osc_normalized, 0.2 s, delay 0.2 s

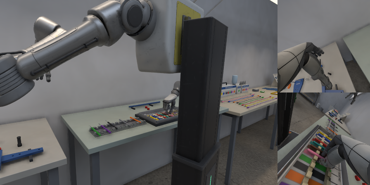R 270 -429 878, 1 7 -100, 28 96 8, 4, tips 16 36 134, 17 64 135, 7 48 72, -11 45 64. L 501 336 1175, 0 0 -100, -100 0 0, 104, tips 9 10 133, 25 -112 135, 6 -113 135, -11 -113 131. Base. Camera -341 658 1261, 63 -75 -18, -77 -64 2

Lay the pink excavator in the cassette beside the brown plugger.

[0.000, -0.001, 0.026, 0.000, 0.000, 0.000, 0.89, 0.000, 0.000, 0.000, 0.000, 0.000, 0.000, 0.000, 0.000, 0.000, 0.000, 0.000, 0.000, 0.000, 0.000, 0.000, 0.000, 0.000, 0.000, -1.00, 0.000, 0.000, 0.000, 0.000, 0.000, 0.000, 0.000, 0.000, 0.000, 0.000, 0.000, 0.000, 0.000, 0.000, 0.000]
